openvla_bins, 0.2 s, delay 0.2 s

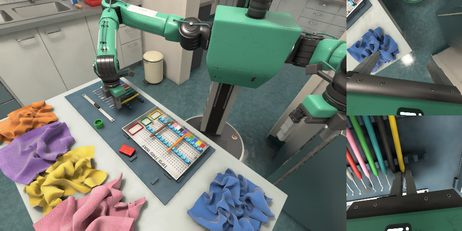R -261 -49 806, -5 68 73, 73 53 -44, 8. L 344 52 450, -4 68 73, 100 1 5, 110. Base. Camera 598, 5 -68 -73

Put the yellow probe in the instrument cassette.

128 128 128 128 128 128 21 128 128 128 128 128 128 255 128 128 128
